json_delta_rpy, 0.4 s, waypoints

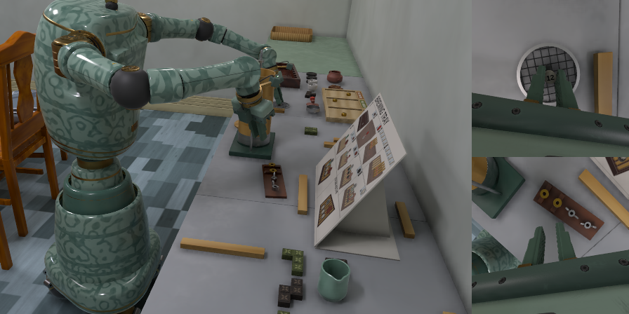R 603 -197 148, 22 32 -92, 82 -57 0, 18. L 637 505 22, 37 -13 -92, -31 -95 1, 17. Base. Camera 674 -1311 618, -11 89 -44, 99 14 4

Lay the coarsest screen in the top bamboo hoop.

{"right": {"position": {"x": -0.1, "y": -0.1, "z": 0.1}}, "left": {"position": {"x": -53.4, "y": -92.9, "z": 109.7}, "rotation": {"roll": 0.4, "pitch": 0.0, "yaw": 0.6}, "grip": 0.00}, "base": {"forward": 0.0, "left": 0.1, "turn_left": 0.0}}
